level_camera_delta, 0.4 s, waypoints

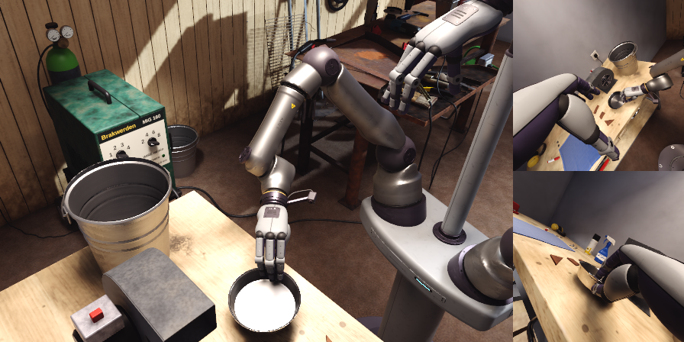R 50 732 606, 0 80 -61, -18 -60 -78, 0, tips 16 47 136, 23 61 138, 6 58 138, -13 61 133. L 280 319 643, 0 100 0, 94 0 34, 106, tips 17 12 136, 28 -115 137, 6 -116 138, -18 -116 134. Camera 1681, 0 60 80, 100 -1 0

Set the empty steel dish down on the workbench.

R500521499500500500501t497530485i498475487m500492496r500495498
